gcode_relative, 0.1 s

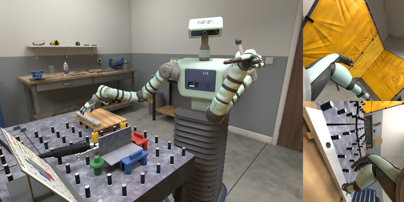R 384 -707 877, -13 -57 -81, 98 -22 0, 47, tips 13 9 105, 18 69 105, 3 69 106. L 532 258 1267, 88 -46 -8, -47 -88 -5, 81, tips 13 10 103, 18 -89 104, 3 -89 105. Base. Camera 1181 337 1313, -81 -51 -28, -53 85 -1

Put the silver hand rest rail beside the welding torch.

T1 G91 G1 X-1.0 Y-2.5 Z-8.4 A0.0 B0.0 C0.0 S47.6
